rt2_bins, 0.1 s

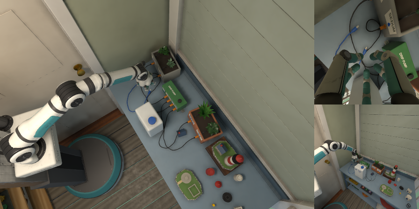R 741 270 172, 13 13 -98, 33 -94 -8, 38, tips 0 -27 147, 25 -8 146, 16 22 146, -16 22 146, -25 -8 147. Base. Camera 662 -334 1474, 7 32 -95, 95 -32 -4

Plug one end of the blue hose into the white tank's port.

0 130 123 112 128 127 137 194 128 128 128 128 128 128 128 128 128 128 128 128 128 128 128 128 128 128
